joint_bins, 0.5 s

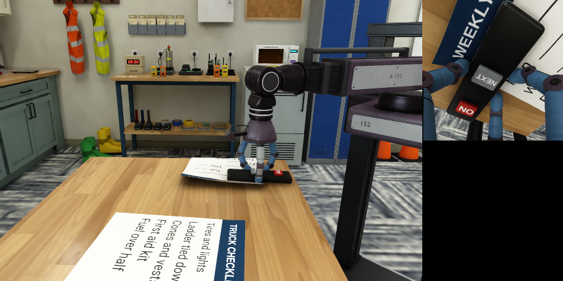R joints 22 37 35 0 -90 115, 528 -187 918, 1 0 -100, -73 -69 -1, 47, tips 0 -40 147, 20 19 144, -21 19 144. Torso joints 684. Camera 1148 289 1260, -65 -69 -31, -73 68 1

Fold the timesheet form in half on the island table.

128 128 128 128 128 128 143 128 103 133 154 142 135 102 145 135 128
